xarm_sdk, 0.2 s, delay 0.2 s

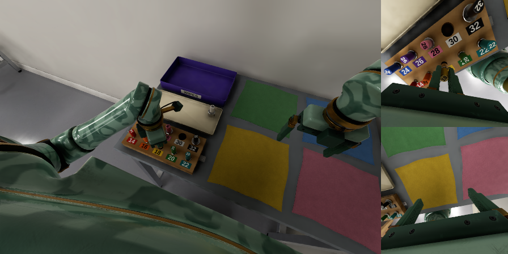R 412 -182 182, 0 0 -100, -1 -100 0, 110. L 306 223 77, 0 0 -100, -72 -69 0, 18. Base. Camera 122 27 578, 48 20 -86, 39 -92 0
right.set_servo_cartesian([412.0, -181.6, 182.0, 179.8, 0.0, -0.4])
right.set_gripper_position(850)
left.set_servo_cartesian([305.9, 222.8, 77.3, 180.0, 0.3, -46.1])
left.set_gripper_position(136)
base.move(0.0, 0.0, 0.0)

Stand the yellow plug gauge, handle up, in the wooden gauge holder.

right.set_servo_cartesian([412.1, -181.6, 181.9, 179.8, 0.0, -0.4])
left.set_servo_cartesian([306.7, 222.7, 72.5, 180.1, 0.3, -46.1])
left.set_gripper_position(112)
base.move(-0.1, 0.1, 0.0)
